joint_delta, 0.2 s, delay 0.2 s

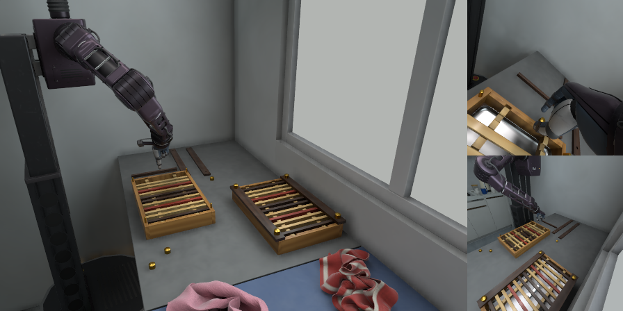R joints 40 67 -94 111 81 -21 -48, 284 -177 99, 1 1 -100, 18 98 1, 11, tips 12 23 104, 13 55 105, 6 36 58, -8 34 52, -17 32 47. Torso joints 850. Base. Camera -52 -1330 614, 47 80 -38, 86 -51 -1

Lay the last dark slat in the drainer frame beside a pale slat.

R475371528487338497678501t500501500i500500500m499501503r500500502l500501502 B500500500
